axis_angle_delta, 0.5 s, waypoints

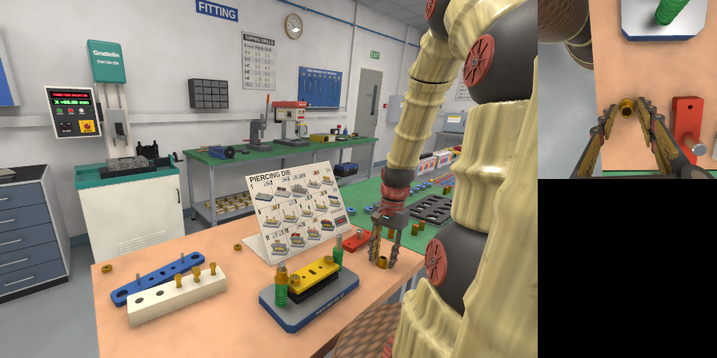R 356 -309 31, 0 0 -100, 98 18 0, 42. Base. Camera -43 337 496, 83 -47 -29, -49 -87 1

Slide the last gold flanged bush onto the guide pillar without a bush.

position: 0.1 0.0 0.1; rotation: 0.98 0.14 0.15 0.3; gripper: 0.3
base: 0.0 0.0 0.0
